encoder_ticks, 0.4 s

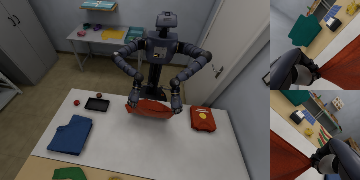R joints 94 30 -91 81 50 -69 56, 714 -161 1088, 18 -14 -97, 98 0 18, 0, tips 14 45 124, 23 53 126, 4 45 123, -13 47 121, -28 49 109. L joints 114 18 -125 78 67 -57 67, 716 142 1088, 17 25 -95, -98 1 -18, 0, tips 15 -40 125, 21 -51 126, 3 -47 125, -12 -47 122, -28 -49 109. Torso joints 730. Base. Camera 1212 -85 1908, -62 -9 -78, -16 99 2
3120,2393,1011,2965,2622,1265,2689,0,14,45,124,23,53,126,4,45,123,-13,47,121,-28,49,109,3344,2258,630,2931,2805,1399,2815,0,15,-40,125,21,-51,126,3,-47,125,-12,-47,122,-28,-49,109,730,0,0,2048

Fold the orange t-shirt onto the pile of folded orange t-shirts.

3120,2418,1013,3024,2614,1242,2715,0,19,77,106,18,30,116,5,40,120,-13,47,122,-28,49,109,3367,2272,617,2988,2797,1388,2852,0,20,-75,107,19,-30,116,5,-39,120,-12,-46,121,-28,-49,109,730,17,0,2048
